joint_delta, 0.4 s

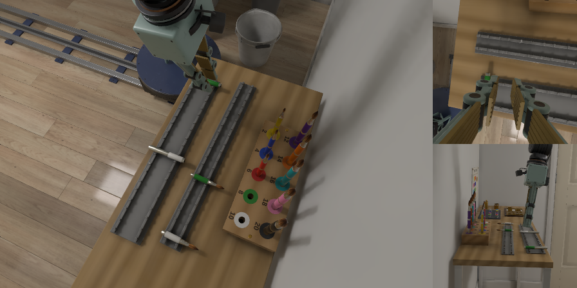R joints -34 40 117 26 31 102, 528 425 917, -20 14 -97, 98 -2 -20, 22. Torso joints 164. Camera 882 596 1427, -36 -15 -92, -37 93 -1

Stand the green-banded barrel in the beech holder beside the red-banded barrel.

R398513506164517889500
